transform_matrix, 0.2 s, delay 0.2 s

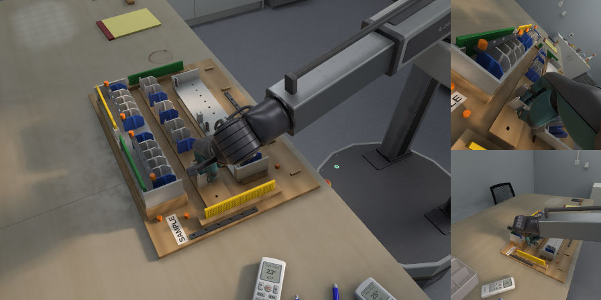R 773 -3 65, 0 0 -100, 0 -100 0, 11, tips 15 35 122, 23 60 122, 6 60 123, -8 31 79, -18 32 70. Base. Camera 1000 550 774, -31 -62 -73, -89 46 -1
matrix: 1.000 0.003 0.000 0.773 0.003 -1.000 -0.001 -0.003 0.000 0.001 -1.000 0.065; gripper: 0.011; thumb: 0.015 0.035 0.122; index: 0.023 0.060 0.122; middle: 0.006 0.060 0.123; ring: -0.008 0.031 0.079; little: -0.018 0.032 0.070
base: 0.000 0.000 0.000

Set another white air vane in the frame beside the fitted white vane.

matrix: 1.000 0.003 0.001 0.773 0.003 -1.000 -0.001 -0.002 0.001 0.001 -1.000 0.065; gripper: 0.002; thumb: 0.015 0.040 0.122; index: 0.023 0.058 0.122; middle: 0.006 0.054 0.123; ring: -0.009 0.031 0.079; little: -0.018 0.032 0.071
